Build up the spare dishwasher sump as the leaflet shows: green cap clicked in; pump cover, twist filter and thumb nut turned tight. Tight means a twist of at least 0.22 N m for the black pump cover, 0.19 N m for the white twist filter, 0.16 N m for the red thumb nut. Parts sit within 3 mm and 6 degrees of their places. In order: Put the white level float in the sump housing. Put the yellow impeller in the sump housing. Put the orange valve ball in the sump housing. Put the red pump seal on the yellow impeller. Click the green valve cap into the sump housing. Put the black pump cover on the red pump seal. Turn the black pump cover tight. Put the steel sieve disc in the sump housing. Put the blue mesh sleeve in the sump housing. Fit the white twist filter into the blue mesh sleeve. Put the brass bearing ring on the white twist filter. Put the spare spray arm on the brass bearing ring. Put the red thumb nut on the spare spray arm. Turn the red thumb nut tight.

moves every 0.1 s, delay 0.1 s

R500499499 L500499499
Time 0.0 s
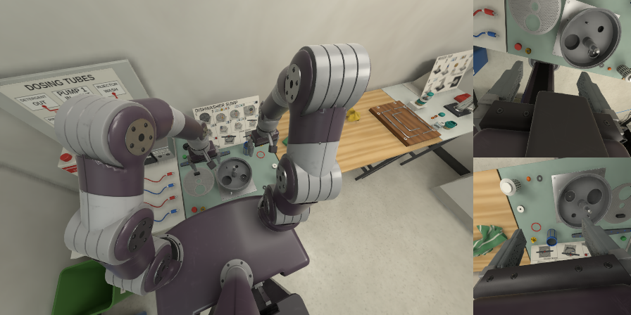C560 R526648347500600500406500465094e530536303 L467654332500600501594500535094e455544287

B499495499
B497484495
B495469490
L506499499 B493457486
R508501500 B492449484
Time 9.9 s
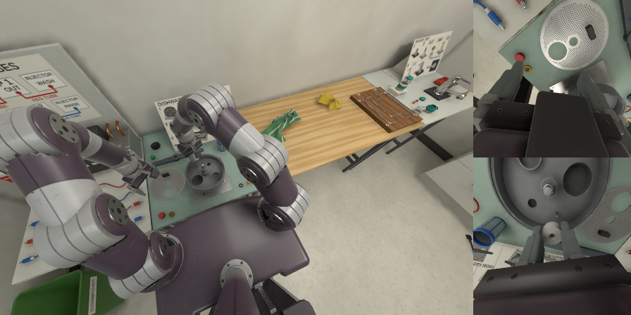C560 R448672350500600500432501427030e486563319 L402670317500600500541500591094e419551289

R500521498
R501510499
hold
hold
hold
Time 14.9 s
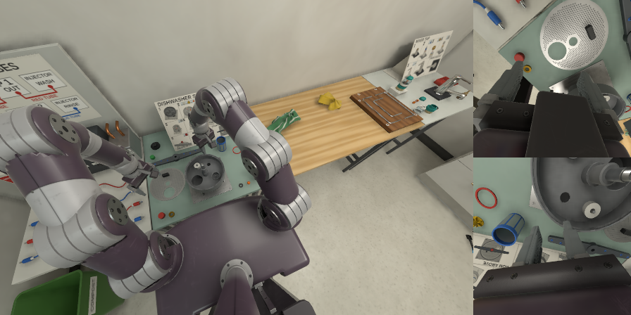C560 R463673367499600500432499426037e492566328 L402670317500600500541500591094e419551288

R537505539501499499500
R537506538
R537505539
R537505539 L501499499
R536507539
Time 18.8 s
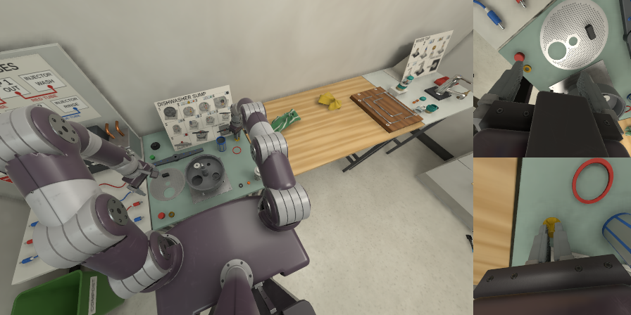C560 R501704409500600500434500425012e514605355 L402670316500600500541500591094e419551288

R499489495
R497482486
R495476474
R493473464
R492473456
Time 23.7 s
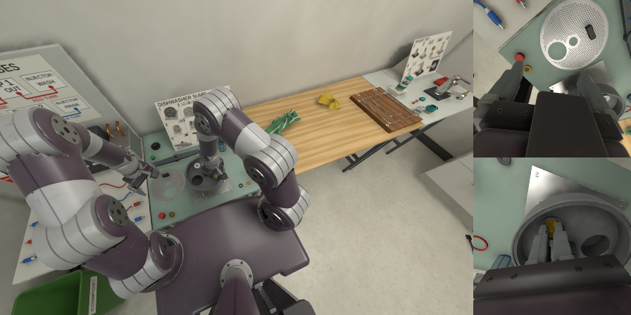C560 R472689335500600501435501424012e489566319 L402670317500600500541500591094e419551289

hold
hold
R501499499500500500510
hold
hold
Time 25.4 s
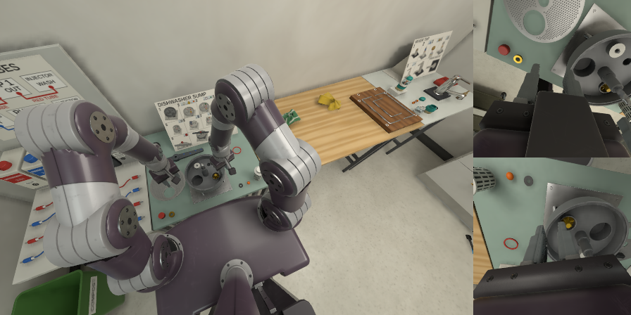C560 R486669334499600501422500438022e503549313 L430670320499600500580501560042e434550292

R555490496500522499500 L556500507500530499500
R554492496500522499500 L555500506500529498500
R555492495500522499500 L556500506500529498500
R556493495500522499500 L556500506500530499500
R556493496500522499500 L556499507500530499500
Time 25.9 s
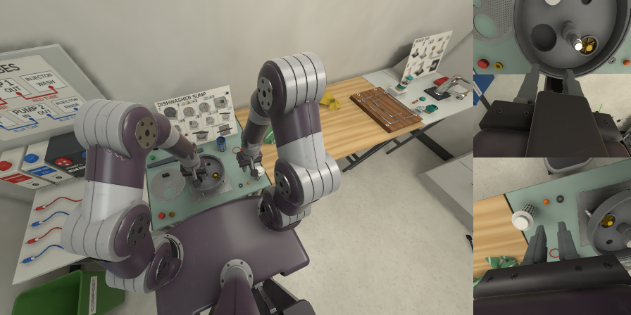C560 R514664333498600501404499473022e521542309 L459671324499600500599501510042e452551294

R554493496499522498500e529496489 L555499507500529498500
R554493496499522498500 L556500507500530498500e531508502
R555493495500522498500e526498489 L556500506500530499500
R555493495500522498500 L555500506500529499500
R554493495499522498500 L554504506500529498500
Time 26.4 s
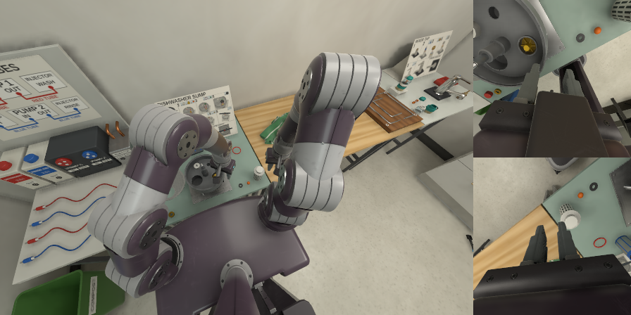C560 R543661331498600501401498512022e537539304 L487670328498600500591501458042e469554294

R555492496499522498500 L553508506500529498500
R555493496499522498500 L548519506500526499500
R555493496500522498500 L541531505500522499500
R555492496500522498500 L530540504500516499500
R554492496499522498500 L517544502500510499500
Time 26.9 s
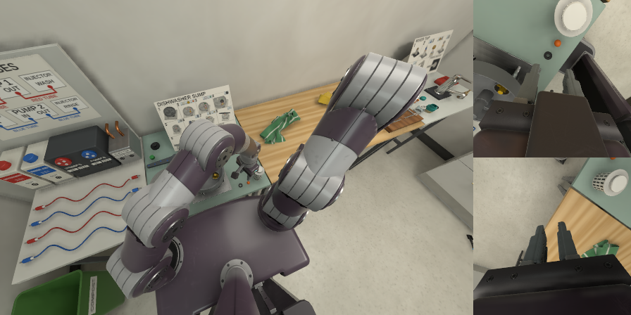C560 R571657329498600501413498550022e549539301 L512680331499600500563500422042e484567297

R552493496499521498500 L507539500
R548494496499520499500 L502527499501502499500
R539494497499516499500 L500514500
R527496497499511499500 L499506499
R515497498500506498500
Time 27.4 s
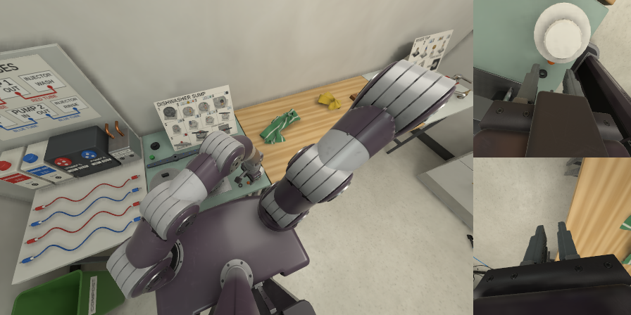C560 R595654328499600500435499576022e560542301 L515695332499600500557500418042e490581301

R506498498500503498500
hold
hold
hold
hold
hold
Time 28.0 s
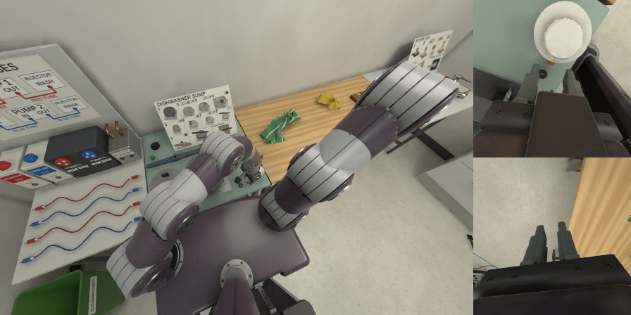C560 R598653327500600500438500578022e562542301 L515695331499600500557500418042e490581301

R498499499 L498499499
hold
R498499499
hold
hold
L500504500
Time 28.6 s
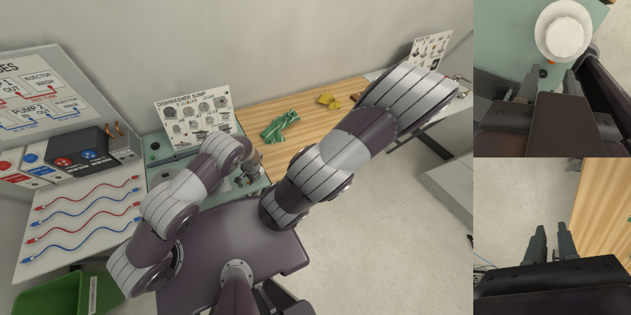C560 R598653327500600500438500578022e562542301 L515695331499600500557500418042e490581301

L499509500
L499515500
L500520500501500499500
L500521499
L499517499
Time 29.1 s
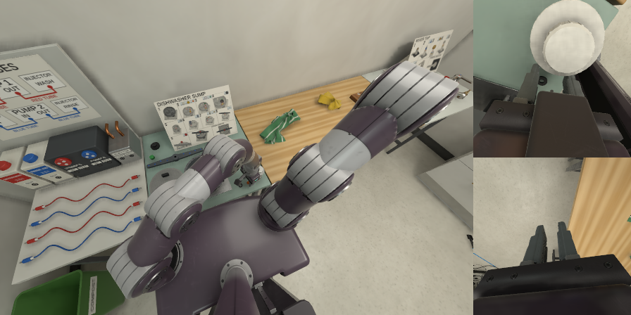C560 R598653327500600500438500578022e562542301 L515703332500600500557500418042e491586302

L499513500
L499510500
hold
L500501499
L500499499
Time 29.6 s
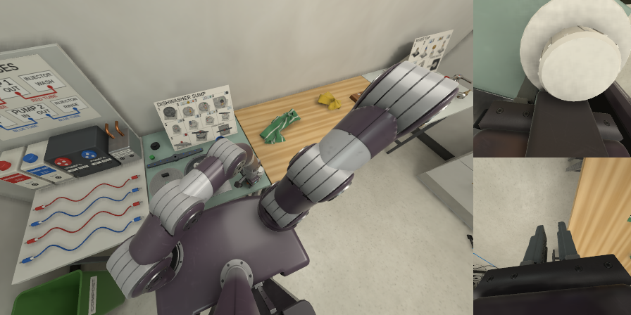C560 R598653327500600500438500578022e562542301 L515708332500600501557500418042e492592303

hold
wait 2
L499499499500500500460
L499499499500500500460
L499499499500500500463
hold
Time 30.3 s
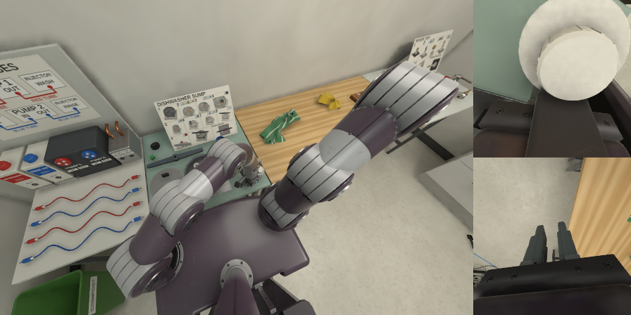C560 R598653327500600500438500578022e562542301 L515708332500600501557500418017e492592303

L500496500
L500491500
L499480499
L498468499
R499499499 L495458501500498500500
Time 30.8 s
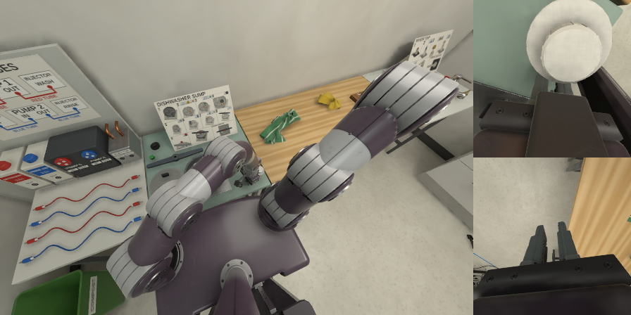C560 R598653327500600500438500578022e561542301 L515703332500600501557501418017e491588302

L490452503500495501500
L482453506500491501500
L473457510500487500500
L464465513499484500500
Re501502501 L457474515499481501500e474478506
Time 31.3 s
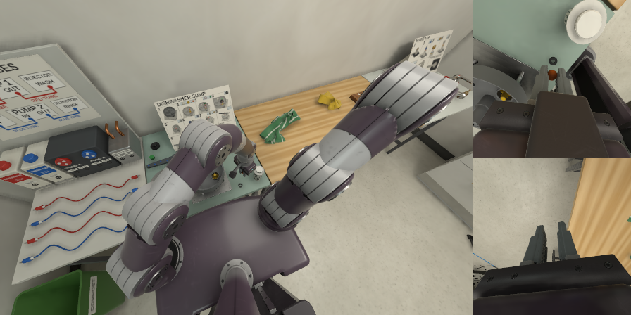C560 R598653327500600500438500578022e562542301 L506680335501600502569501428017e482569299

L453482516499479501500
L451487518500477500500
L451490518500477500500
L450490517500477501500
L450494518500477501500
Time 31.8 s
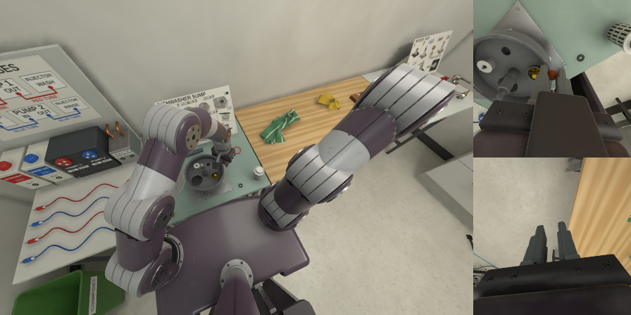C560 R598654327500600500438500578022e562543301 L482672345501600501591499460017e467562302

L450500518500477501500
L456511515501480501500
L466523511501484501500
L479527507501490500500
L490522502
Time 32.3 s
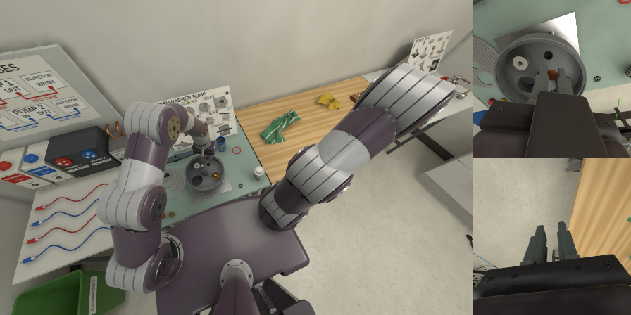C560 R598654327500600500438500578022e562543301 L462677353500600501600500493017e455565308

L497513500
L499505498
hold
hold
hold
L500500499
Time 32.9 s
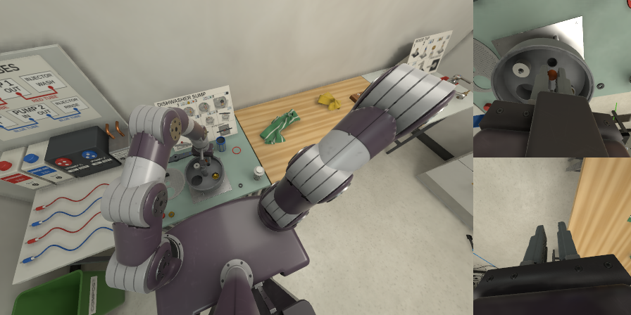C560 R598654327500600500438500578022e562543301 L460682353500600501600500495017e454569311

L500502498
L499503498
L499503498
L499503498
L499504498
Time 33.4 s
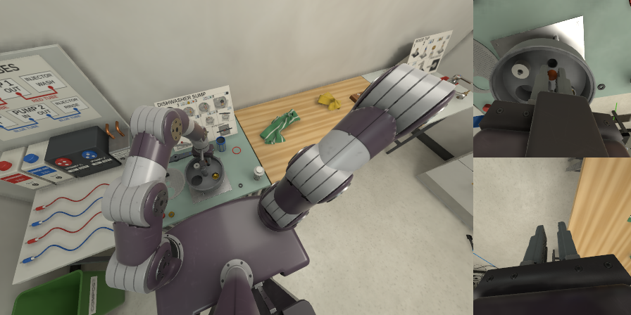C560 R598654327500600500438500578022e562543301 L460684353500600501600500495017e454570312

L499505499
L499506499
L500505499500500500500
L500505499
L500505499
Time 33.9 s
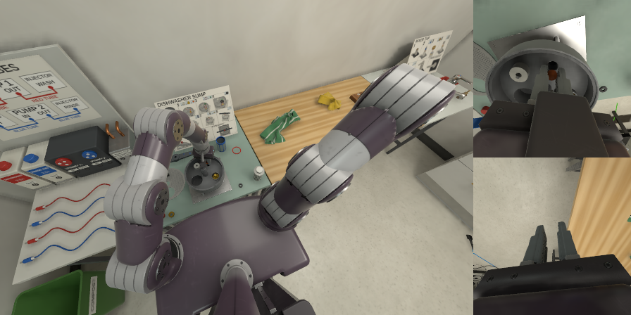C560 R598654327500600500438500578022e562543301 L460687353500600501600500495017e454572313

L499505499
L499505499
L499505499
L499505499
L500504499
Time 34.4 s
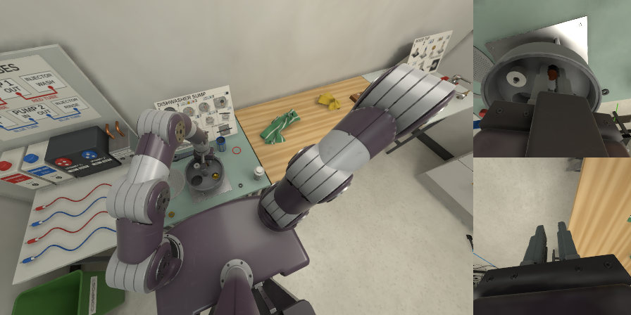C560 R598654327500600500438500578022e562543301 L460690353500600501600500495017e454575314

L500504499
L499503499
hold
hold
hold
R495501501500500500540 L500499498500500500511
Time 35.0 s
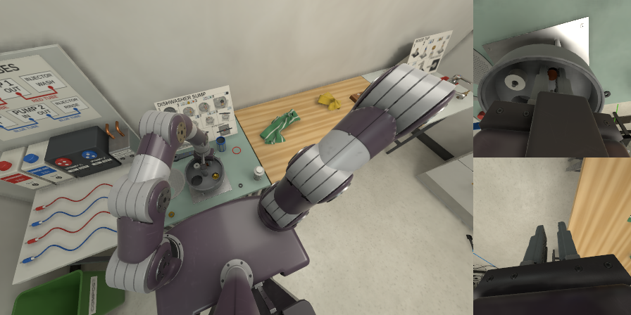C560 R598654327500600500438500578022e562543301 L460692353500600501600500495017e454576315

R488504505500500500540
R478509511500500500537
R469513516500501500500 L499498499
R463516521 L499494499
R459518523501502500500 L498488499
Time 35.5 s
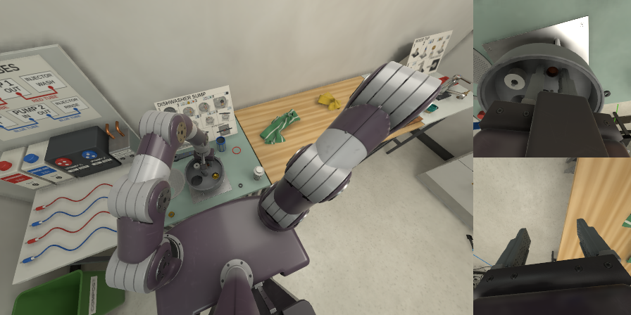C560 R590658332500600499438501579079e560544304 L460692353500600501600500495028e454576315

R458519523 L493478499500498500500
R457519523501501501500 L486469498500496500500
R458519523501501501500 L475468495500493500500
R458519523501502501500 L463473494499490500500
R457518524 L455480493499488500500
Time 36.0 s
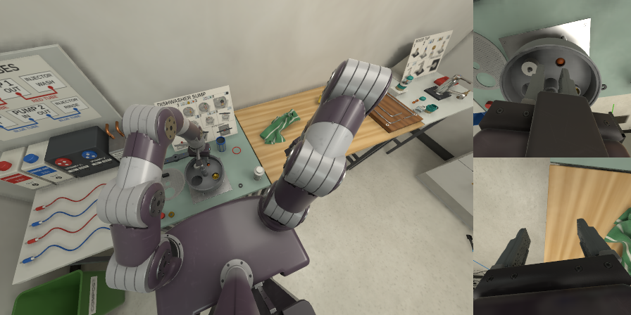C560 R568669345501600499440501580079e553549317 L454680352500600502600500501028e450567310

R457519524501501500500 L452486493499487500500
R457519524501501500500 L450490492499487500500
R457519525501502501500 L449492493499487501500
R457519525 L449493493500486501500
R457519524501501501500 L451493493500486501500
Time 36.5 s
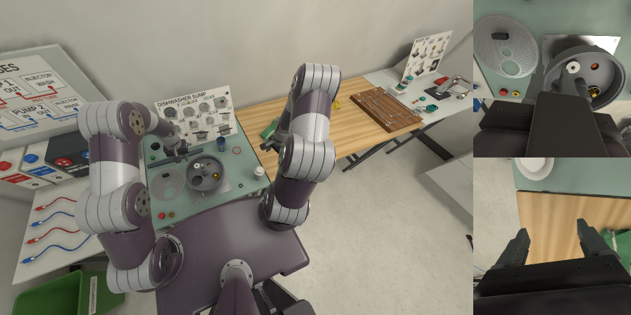C560 R546679358501600499443501582079e541558331 L430673349501600500597499523028e435561306

R457519524501501501500 L454494492499488501500
R458519525501502501500 L460495493499490501500
R458520525 L471496495500492501500
R458519525501501501500 L482497497500495500500
R457519525501501501500 L492498498
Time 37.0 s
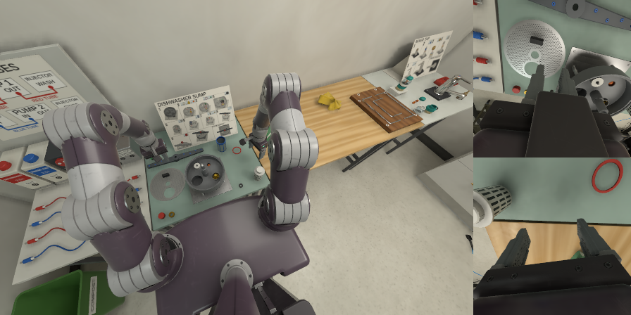C560 R525690372501600499445501583079e527570341 L409670346500600500591500543028e424561303

R458519525501502501500 L497499499500499501500
R461518523
R466516520502501501500
R474511515 L501499498
R484506509
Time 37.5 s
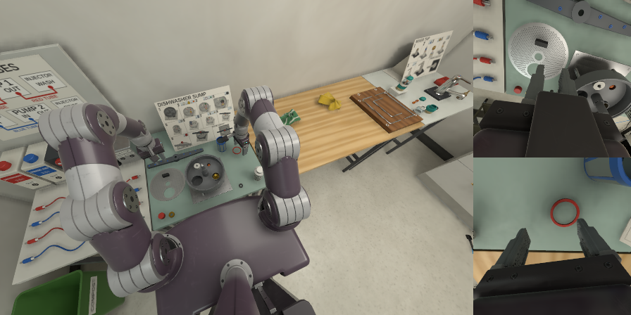C560 R504700384500600499447501585079e514584347 L406670346500600500589500545028e423561302

R493502504
hold
hold
hold
hold
hold
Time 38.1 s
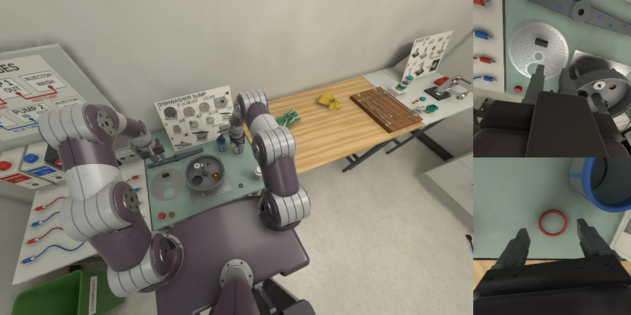C560 R500702386500600500447500585079e511587348 L406670346500600500590500545028e423561302

R501499500
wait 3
R500500499
R500502499
R500504499
R500505499
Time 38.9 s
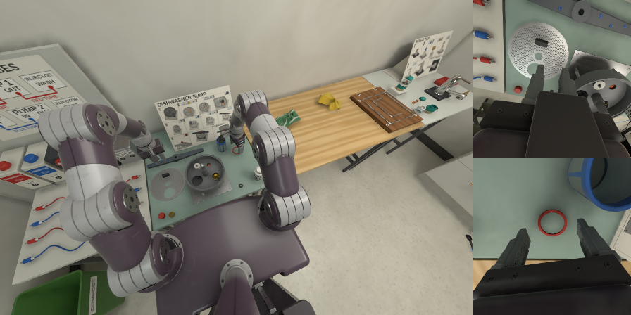C560 R500702387500600500447500585079e512588348 L406670346500600500590500545028e423561302

R500505499
R500505500
R501505500
R501505499
R500505499
